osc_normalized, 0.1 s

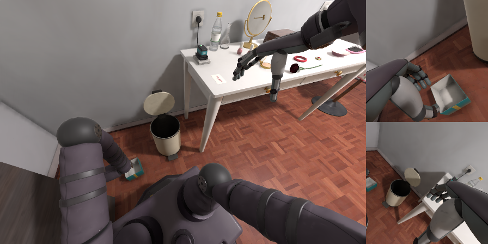R 178 -404 919, 0 0 -100, 100 0 0, 114, tips 15 -24 137, 21 109 141, 4 109 141, -13 110 136, -28 111 118. L 500 134 275, 0 0 -100, -100 9 0, 47, tips 15 -11 140, 21 -73 140, 4 -73 140, -12 -74 136, -27 -76 121. Camera 33 -43 1147, 52 -35 -78, -56 -83 0

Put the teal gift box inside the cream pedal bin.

[-0.001, 0.000, -0.049, 0.000, 0.000, 0.000, -1.00, 0.000, 0.000, 0.000, 0.000, 0.000, 0.000, 0.000, 0.000, 0.000, 0.000, 0.000, 0.000, 0.000, 0.000, 0.000, 0.001, -0.001, -0.056, 0.000, 0.000, 0.000, 0.19, 0.000, 0.000, 0.000, 0.000, 0.000, 0.000, 0.000, 0.000, 0.000, 0.000, 0.000, 0.000, 0.000, 0.000, 0.000]
